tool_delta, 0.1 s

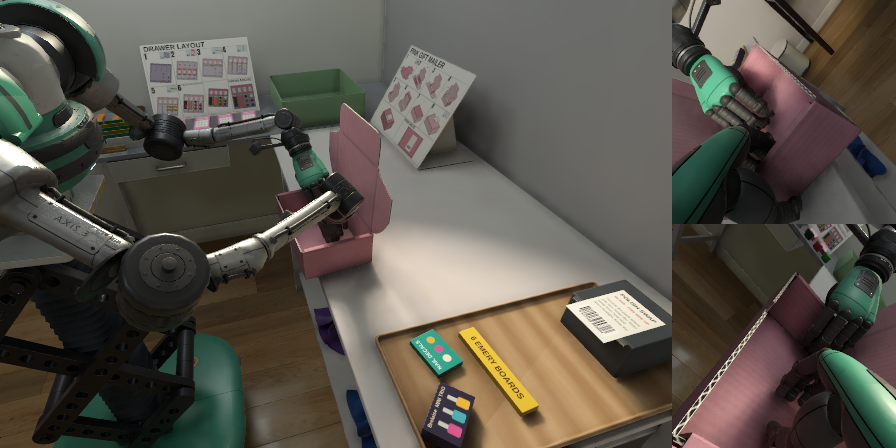R -24 548 683, 14 99 6, -33 -1 94, 28, tips 15 26 124, 21 67 124, 4 71 126, -13 71 121, -27 74 109. L -66 542 833, 27 96 5, -26 2 97, 38, tips 15 -26 124, 21 -81 125, 4 -77 125, -12 -72 122, -28 -64 109. Base. Camera 1346, -2 59 81, 100 3 0

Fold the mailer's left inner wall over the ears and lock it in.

R504496518501501499504t501498501i501503501m500500500r500500500l500500500 L499503502501501500497t500497500i500500500m500501500r500501500l500502500 B500500500
